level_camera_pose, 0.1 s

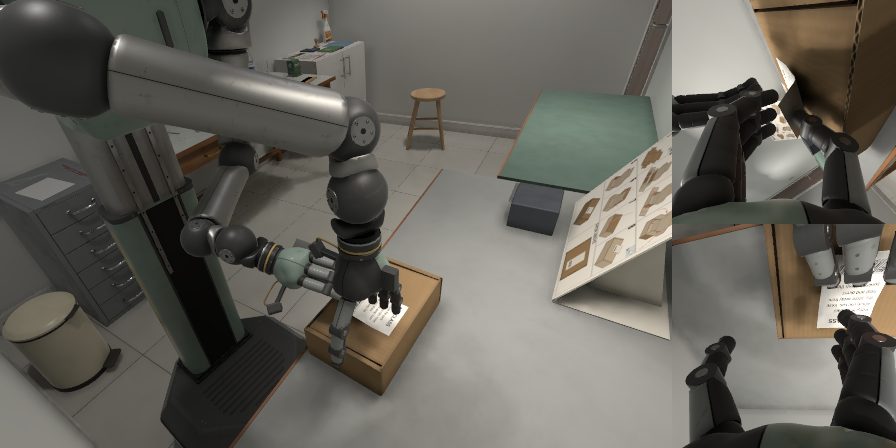R 3 467 375, -2 100 -8, 58 8 81, 118, tips 0 -68 145, 23 67 147, 0 67 147, -23 67 147. L -16 491 478, 91 32 -27, -12 81 57, 18, tips 0 19 145, 23 -15 147, 0 -16 146, -23 -16 147. Base. Camera 1388, -5 58 81, 100 9 0
R501617344498600492558508581118t500500500i500500500m500500500r500500500 L496623370591532473488581557018t500500500i500500500m500500500r500500500 B500500500

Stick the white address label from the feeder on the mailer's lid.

R502620348498600492558508581118t500499500r500501500 L496624370590534473487581558017m500499500
